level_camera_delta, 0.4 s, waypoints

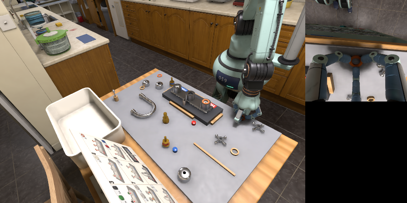R 334 600 511, 0 100 0, 25 0 -97, 26, tips 0 -22 132, 18 10 132, -18 10 132. Base. Camera 1472, -8 66 75, 99 12 0

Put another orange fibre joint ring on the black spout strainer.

R495477503500500500485t500503499i496497498m504498498 B500500500
